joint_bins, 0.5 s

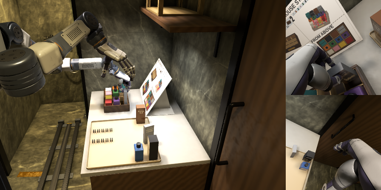R joints 92 4 -79 84 -126 93 -104, 587 91 447, 0 0 -100, 100 0 0, 96, tips 15 -12 123, 21 106 124, 4 106 125, -13 107 122, -28 104 102. L joints 8 47 3 79 41 -55 7, 539 559 143, 0 1 -100, -96 -27 0, 8, tips 16 -30 124, 16 -61 125, 7 -45 63, -10 -43 56, -22 -42 51. Torso joints 907. Base. Camera 743 -685 772, -6 88 -47, 100 8 1

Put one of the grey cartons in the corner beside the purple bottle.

128 128 128 128 128 128 128 255 128 128 128 128 128 128 128 128 128 128 128 128 128 128 128 130 125 125 120 127 134 125 0 128 128 128 128 128 128 128 128 128 128 128 128 128 128 128 128 128 128 128
